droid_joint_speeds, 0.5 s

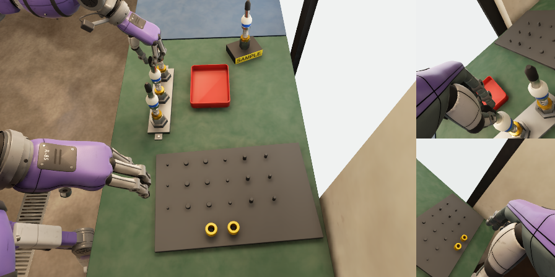R joints 133 31 -67 119 -98 109 -96, 418 -46 381, 0 0 -100, 100 0 0, 96, tips 15 -12 123, 21 106 124, 4 106 125, -13 107 122. L joints 112 86 -86 100 95 -56 -8, 489 405 188, 0 0 -100, -93 36 0, 7, tips 17 -34 124, 24 -56 126, 5 -57 125, -10 -42 56. Torso joints 452. Base. Camera 558 -250 806, 6 51 -86, 98 -18 -4

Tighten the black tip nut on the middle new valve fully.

[0.00, 0.00, 0.00, 0.00, 0.00, 0.00, 0.00, 0.00, 0.000, 0.000, 0.000, 0.000, 0.000, 0.000, 0.000, 0.000, 0.000, 0.000, 0.000, 0.000, -0.02, -0.03, 0.03, -0.11, 0.21, -0.04, -0.37, 1.00, -0.002, -0.001, -0.001, 0.000, 0.000, 0.000, 0.000, 0.000, 0.000, 0.000, -0.002, 0.000, 0.000, 0.000, 0.000, 0.000]
